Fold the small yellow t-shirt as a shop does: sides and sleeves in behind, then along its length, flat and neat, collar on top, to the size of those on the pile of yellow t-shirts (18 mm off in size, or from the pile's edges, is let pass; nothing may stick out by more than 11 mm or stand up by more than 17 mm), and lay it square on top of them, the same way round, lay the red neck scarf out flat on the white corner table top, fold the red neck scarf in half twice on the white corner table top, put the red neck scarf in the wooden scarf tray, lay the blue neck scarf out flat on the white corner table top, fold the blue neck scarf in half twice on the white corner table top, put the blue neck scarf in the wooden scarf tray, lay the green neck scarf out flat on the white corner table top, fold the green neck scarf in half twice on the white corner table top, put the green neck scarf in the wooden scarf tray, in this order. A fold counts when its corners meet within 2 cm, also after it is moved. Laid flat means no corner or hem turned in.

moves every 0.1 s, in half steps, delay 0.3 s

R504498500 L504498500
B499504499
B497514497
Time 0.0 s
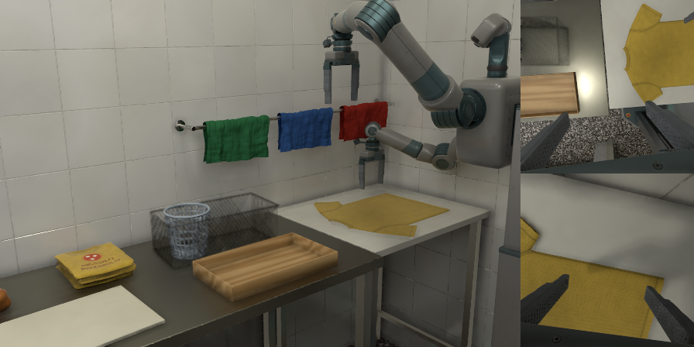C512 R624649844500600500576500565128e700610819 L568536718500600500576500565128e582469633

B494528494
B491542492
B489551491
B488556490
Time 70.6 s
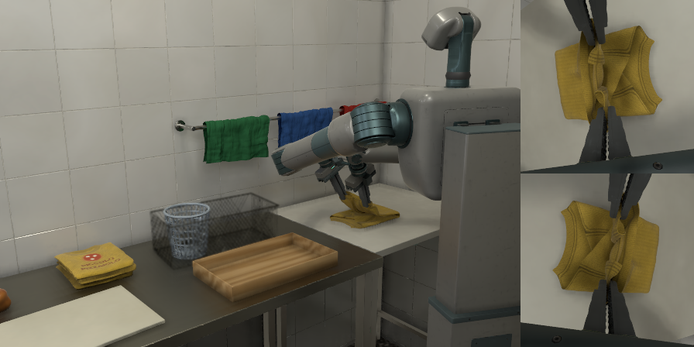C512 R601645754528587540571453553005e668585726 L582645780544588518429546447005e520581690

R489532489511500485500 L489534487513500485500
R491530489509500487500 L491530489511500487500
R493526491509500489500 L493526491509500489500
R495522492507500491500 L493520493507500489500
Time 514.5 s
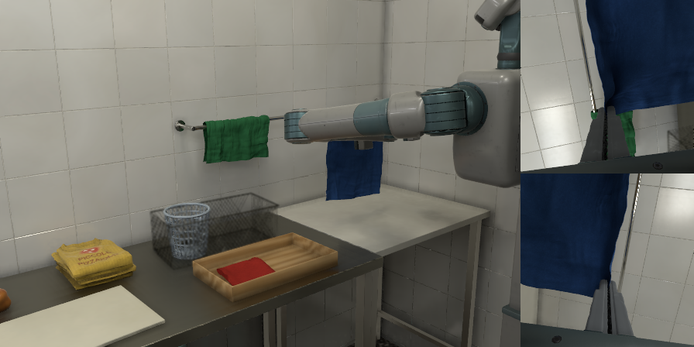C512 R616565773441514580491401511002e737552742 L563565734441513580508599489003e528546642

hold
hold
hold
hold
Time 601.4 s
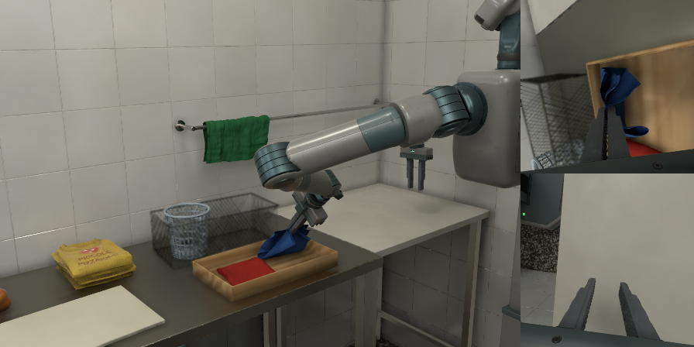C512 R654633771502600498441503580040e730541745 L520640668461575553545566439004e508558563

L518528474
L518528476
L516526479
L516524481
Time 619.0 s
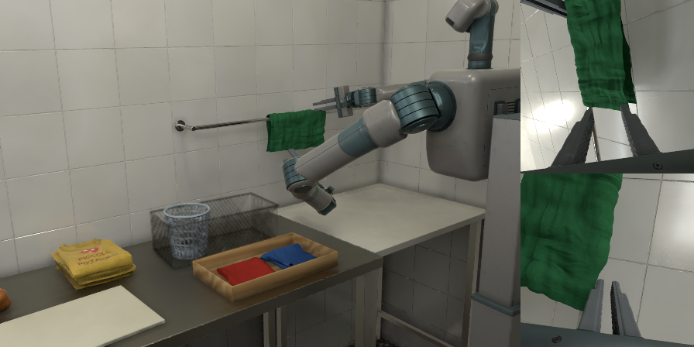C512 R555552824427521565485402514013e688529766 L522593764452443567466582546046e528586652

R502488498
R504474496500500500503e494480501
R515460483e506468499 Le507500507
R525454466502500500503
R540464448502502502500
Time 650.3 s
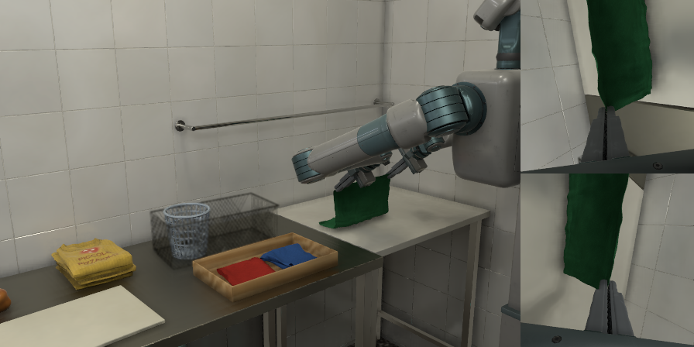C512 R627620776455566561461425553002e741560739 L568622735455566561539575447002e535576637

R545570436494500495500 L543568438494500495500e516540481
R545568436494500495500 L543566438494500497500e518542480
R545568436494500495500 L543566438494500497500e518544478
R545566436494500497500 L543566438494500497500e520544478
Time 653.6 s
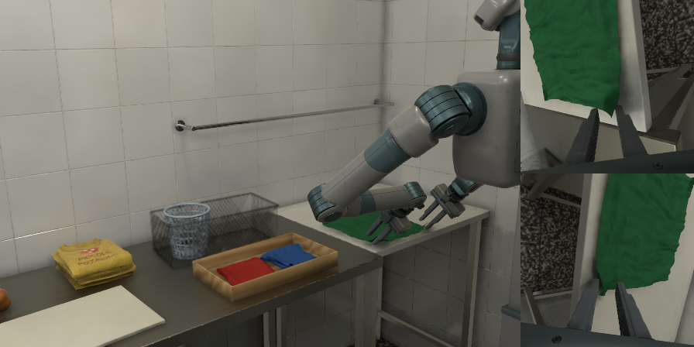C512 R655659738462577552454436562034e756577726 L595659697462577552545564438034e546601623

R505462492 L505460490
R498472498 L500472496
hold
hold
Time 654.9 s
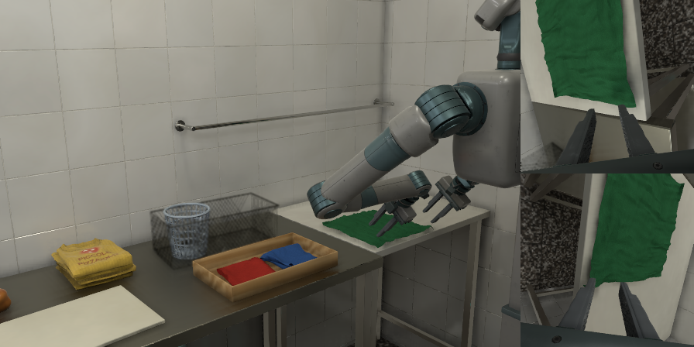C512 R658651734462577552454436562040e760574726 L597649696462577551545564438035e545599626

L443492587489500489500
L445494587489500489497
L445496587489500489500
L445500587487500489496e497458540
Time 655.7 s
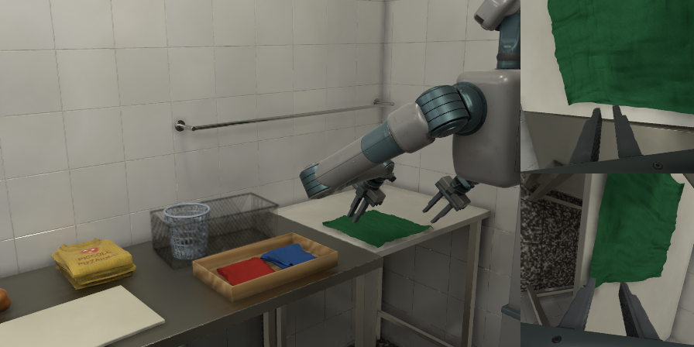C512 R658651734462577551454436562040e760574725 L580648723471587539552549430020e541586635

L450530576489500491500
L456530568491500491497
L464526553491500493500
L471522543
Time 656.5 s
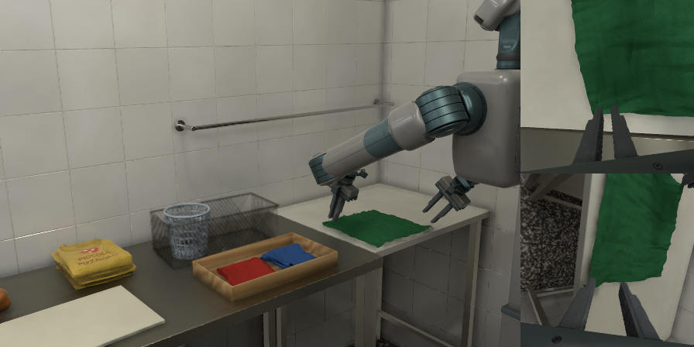C512 R658651734462577551454436562040e760574725 L565657747479594528556534424014e549579649

L474512530
L478508526
L482506522
L485506517
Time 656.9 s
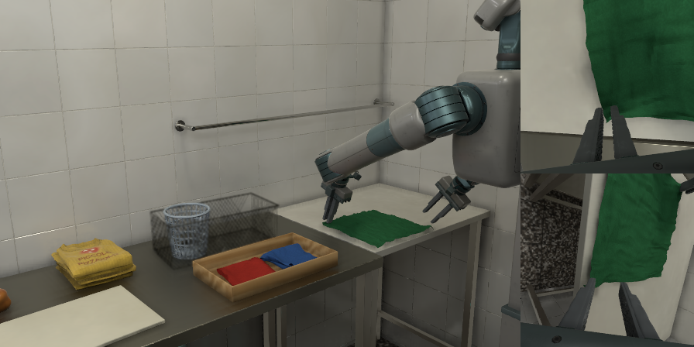C512 R658651734462577551454436562040e760574725 L560660754480594527556534424014e554579653

L489508511
L491508507
L494508504
L498508500
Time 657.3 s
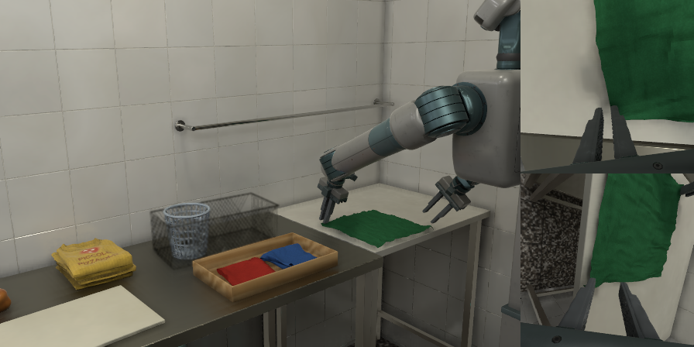C512 R658651734462577551454436562040e760574725 L558662758480594527556534424014e558578657

hold
hold
hold
hold
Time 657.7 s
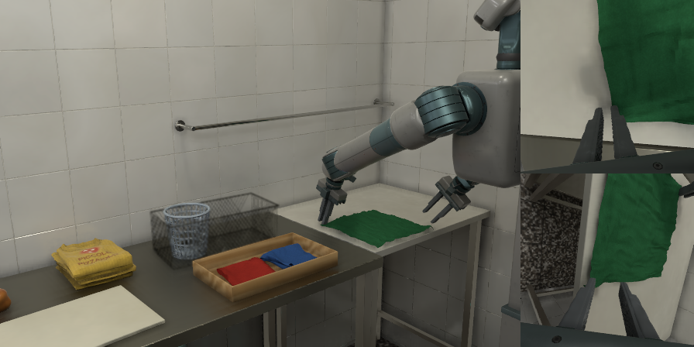C512 R658651734462577551454436562040e760574725 L557664759479594527556534424014e561578658

hold
L500480496
L501460494500500500503
L509434483504500502500e459478485
L517420468506500503500e442478473
L532420447508500505500
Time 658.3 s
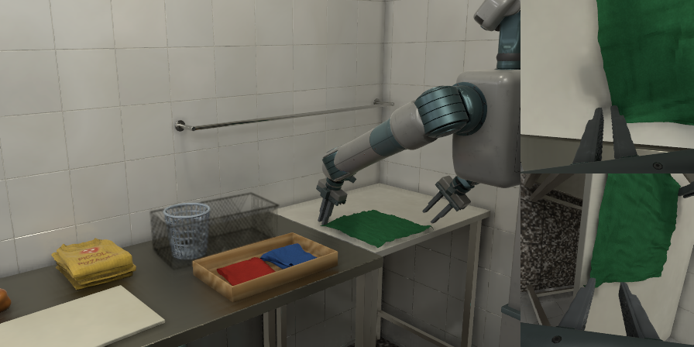C512 R658651734462577551454436562040e760574725 L557664759479594527556534424014e561578658

L542434430508500505507
L553456419509500507500
L559474413511500507505
L563486408511500507500
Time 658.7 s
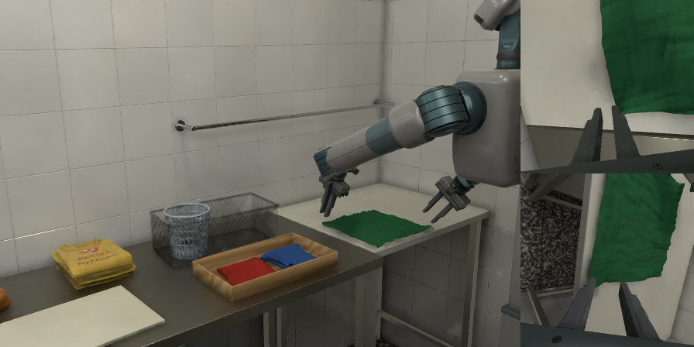C512 R658651734462577551454436562040e760573725 L559653755478593530555538425017e552575653

L563492408513500509504
L562496406513500509500
L562496406513500509504e487530463
L564498406513500509500
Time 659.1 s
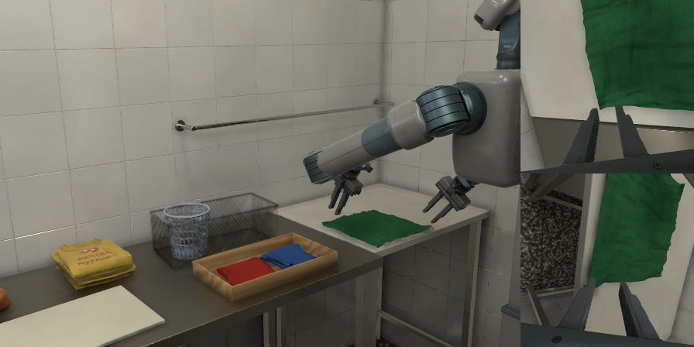C512 R658651734462577551454436562040e760573725 L568647742474590536553544428029e543578644

L563496408513500509505
L565498408511500509500
L563498410511500509500
L559502417511500509500
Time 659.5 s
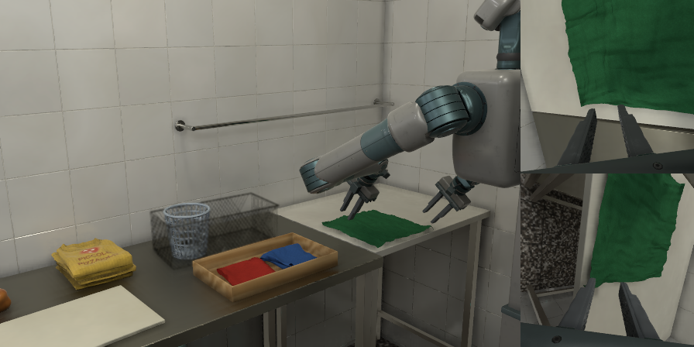C512 R658651734462577551454436562040e760574725 L577646730470586541551551431037e541583637

L552510425511500509504
L543514440511500507500
L530516455508500505500
L520512470
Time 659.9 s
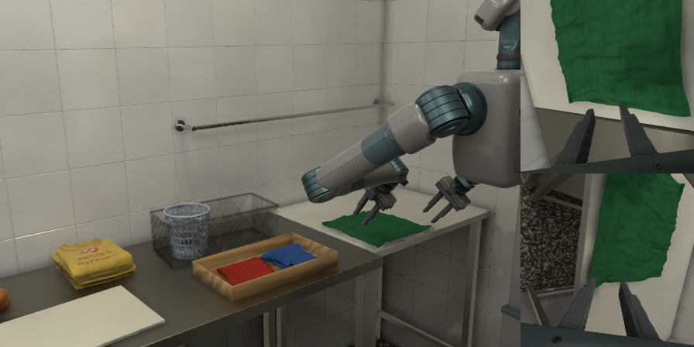C512 R658651734462577551454436562040e760574725 L588646714465580548547559435042e542590633

hold
hold
L500500496
hold
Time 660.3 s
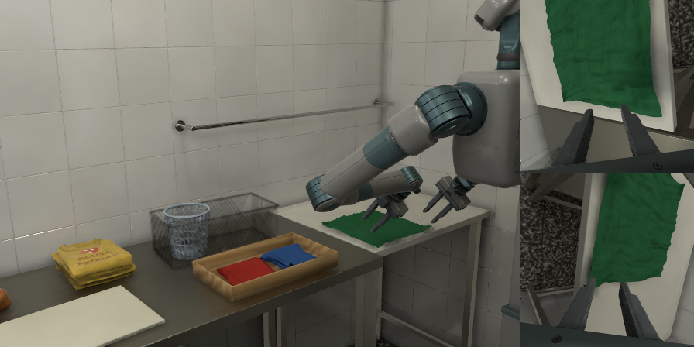C512 R658651734462577551454436562040e760574725 L594648706462577552545564438046e545595630

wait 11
R491500509500500500503e489496507 L500504496
R484502519500500500505e483496511 L499508494
R473508532e473498514 L501518492
R465514539502500500503e469504515 L501526492500500500503
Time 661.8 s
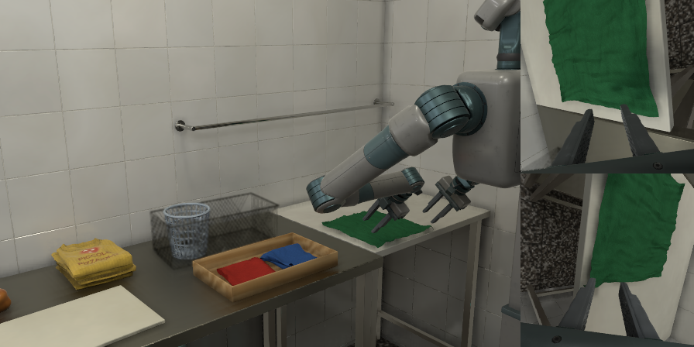C512 R658651734462577551454436562040e760574725 L594649705462577552545564438046e545596630

R467522537 L501532494
R472526530 L502536496
R480530520 L502534496e506508496
R487528511 L500532496e504506498
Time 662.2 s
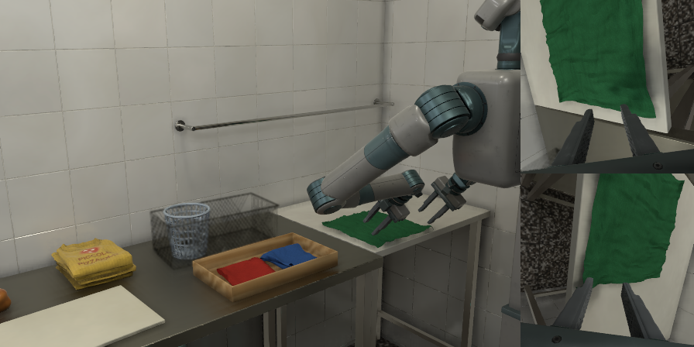C512 R654653739462577551454436562048e757573727 L595652705462577552545564438049e546597629

R494524504 L500526498
R496518500500500500503 L500520498
hold
R500504496
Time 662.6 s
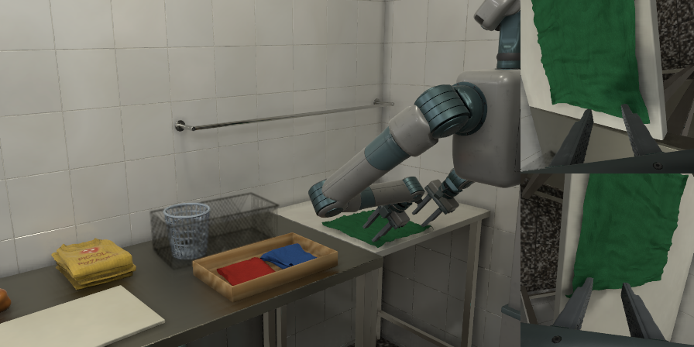C512 R651657743462577552454436562048e753576728 L595657704462577552545564438049e547598628

R501502492 L501500492500500500503
R503502486500500500503 L503500486500500500503
R506502477 L508502475
R512502471 L509502467
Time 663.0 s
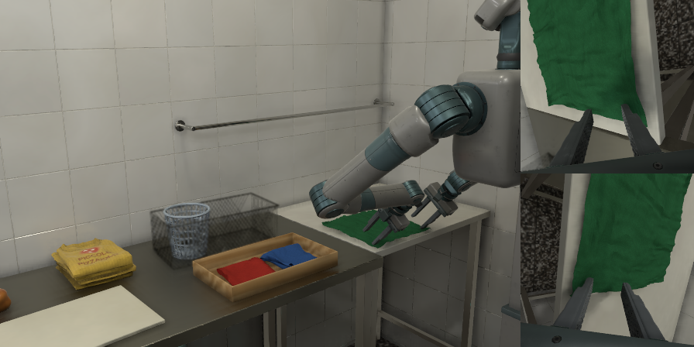C512 R650660744462576552454436561048e752577728 L595660704462577552545564438048e547599627

R513502465 L513502463
R513502465 L513502461
R511502467 L513502465
R510502471 L509502469
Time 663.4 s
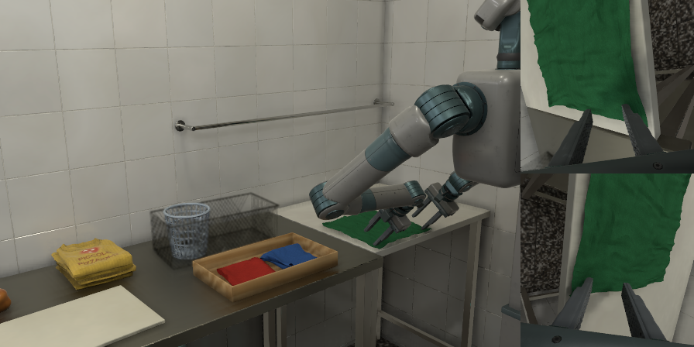C512 R651659741462576552455435561050e753577727 L596660702462576552545564438051e547600626

R508502477 L508502475
R507502485
R505498490 L501496490
R503490494498500500503 L499490492500500500503
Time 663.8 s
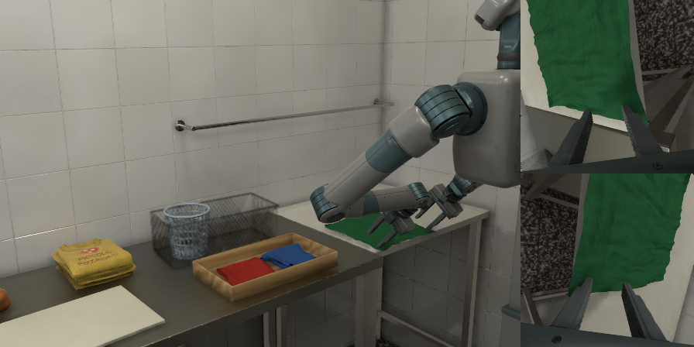C512 R652659737462576552455435561050e754579726 L598660697462576552545564438051e548602624

R501476494 L499478494
R501464494500500500505 L501466494500500500503
R509460487e507480507 L507464485e497490510
R518466476500500500504 L514468473500498500504e503496508
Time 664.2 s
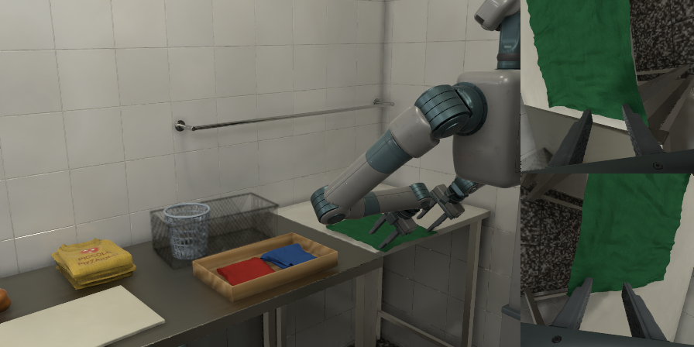C512 R653659735462577552455436562051e755579725 L599659695462577552545564438054e548602624

R529480463 L523480460
R534494455 L530492451
R536510453 L532510449
R535522457 L528520453
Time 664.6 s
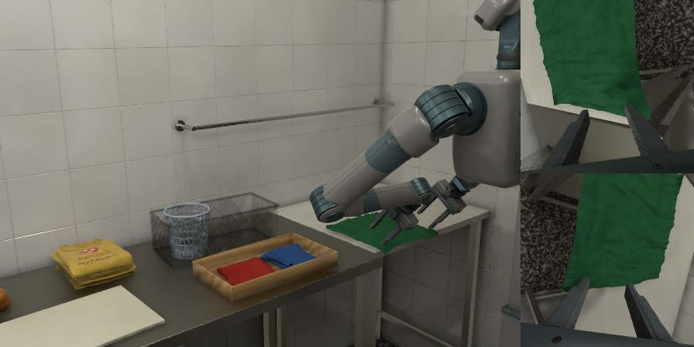C512 R655654734462577552455436562060e756576726 L599654693462577552545564438061e547601625

R522520470 L519520466
R510512481
hold
R500500496
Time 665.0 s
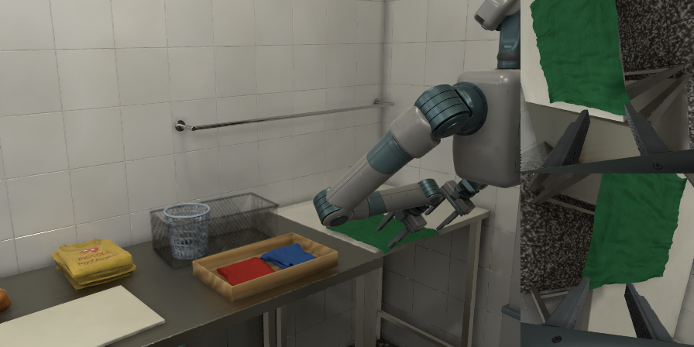C512 R659654728462577551455436562060e760577723 L604654687462577552545564438061e550605623

hold
hold
R500512498502500502506 L500512498500500500508
R500526498504500502512 L500526500502500500515
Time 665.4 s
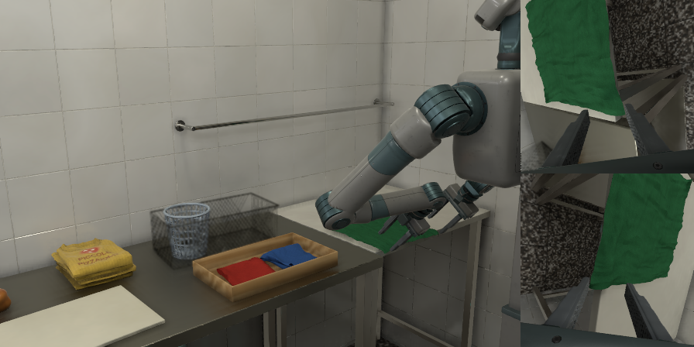C512 R662656725462577551455436562060e761578722 L605656684462577552545564438061e551606622

R498542498506500503500 L498542502
R494548502508500505500 L495548506504500502503e501506492
R489548511511500507500 L487548515504502504500
R484542521511500507500 L482542522504502504500
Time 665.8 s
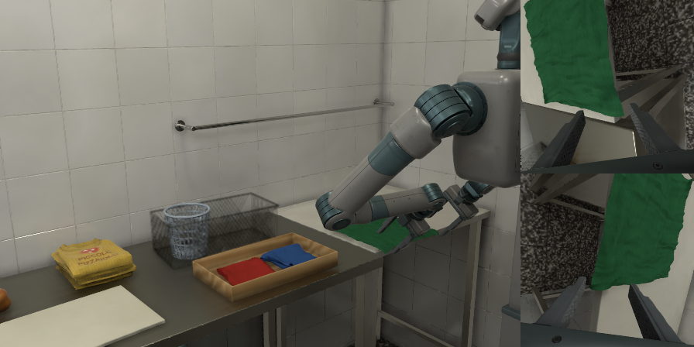C512 R662658725461576552455435561072e761579722 L606658684462577552545564438076e552606621

R478530528e478516502 L476530530
R475518532 L475518532502500500500
R476506530 L476506528
R480500524 L482500522
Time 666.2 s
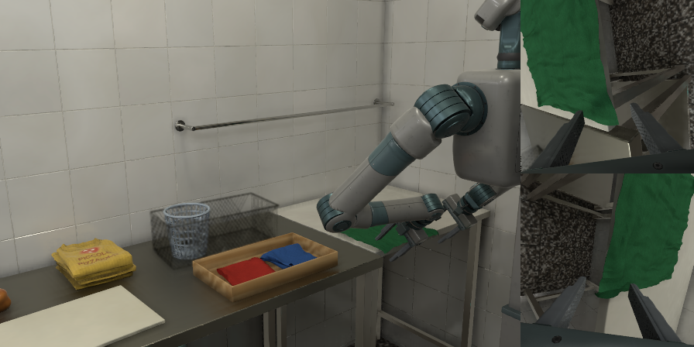C512 R660666727459572556457431558072e760584719 L604666687461575553544566440079e552607620

R487494513 L489494511
R494490504500500500494 L494490504500500500490
R500480498 L500480496
R503472494500500500488 L503474492500500500480
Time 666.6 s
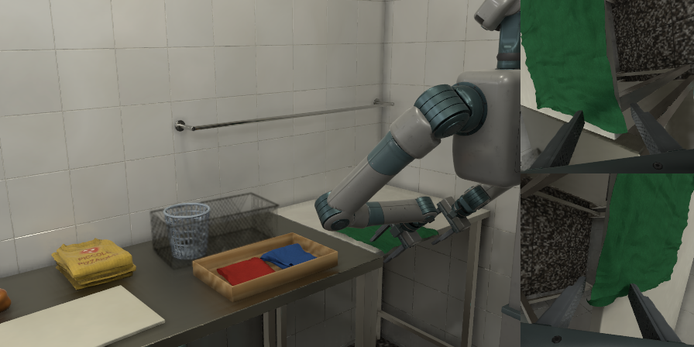C512 R656668732458571557458429557072e757585720 L600668692460575554544567440079e550606621

R505468490 L507470487
R505468488502500500488 L505466490502500502487
R507472487 L509470485
R507476487502500500488 L507472487502500502488
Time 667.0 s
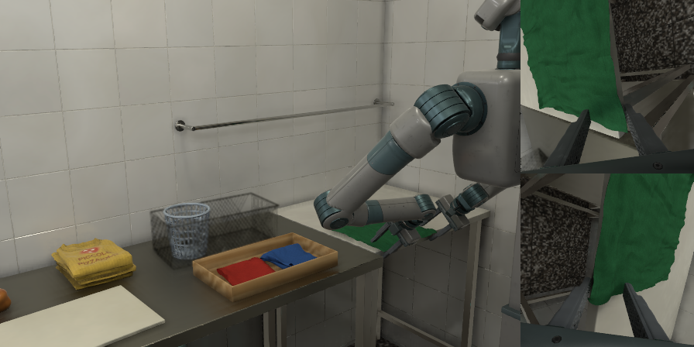C512 R656666733458571557458430557054e757584721 L600666692461575553544566440055e550605621

R509486487500500500500 L509486485
R507496487 L509496485
hold
hold
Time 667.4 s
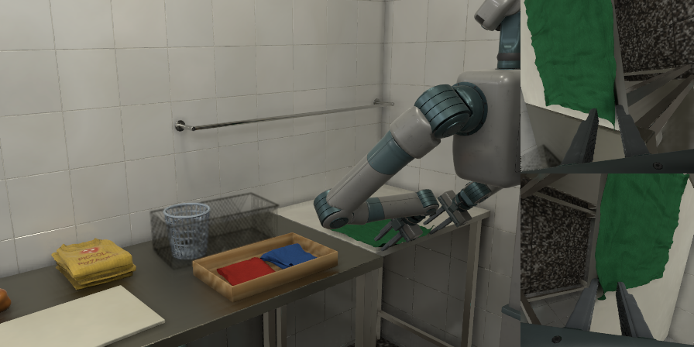C512 R657662731458571557458429557030e758582721 L601661690460574554544567440031e550605622

hold
hold
R501502494500500500491 L501502494500500500491
R503504492500500500483 L503506492500500500483
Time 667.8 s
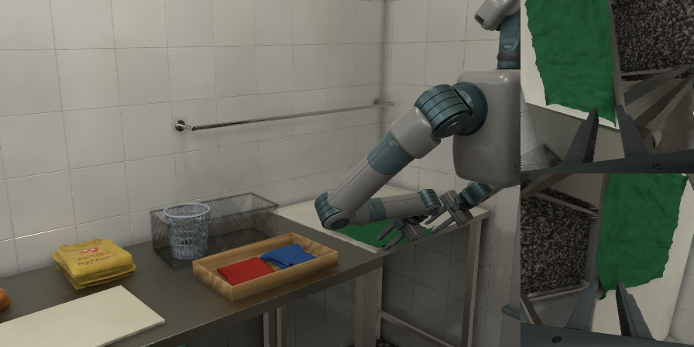C512 R658661730458571557458429557030e759582721 L602661689460574554544567440031e551606621

R505506490 L505508490
R505506490500500500487 L505508490500500500487e502500502
R505508490 L505508490
R505508490 L505506490
